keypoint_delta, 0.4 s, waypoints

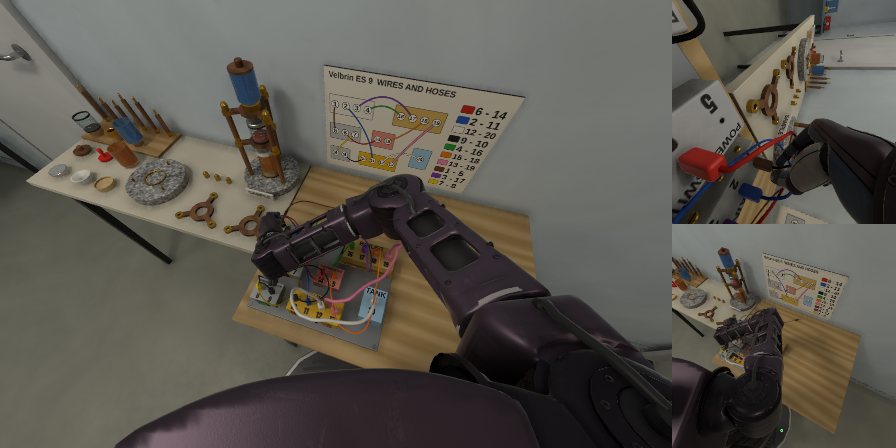R -141 572 357, 40 68 62, -84 0 54, 0, tips 11 29 104, 14 47 105, 6 36 61, -8 33 53, -18 33 47. Base. Head -5 57. Camera 648, 0 84 54, 100 0 0

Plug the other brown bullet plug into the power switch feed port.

R494484491508503493490503505t501493500i499510501m500501502r500500502l500500501 B500500500 E499500
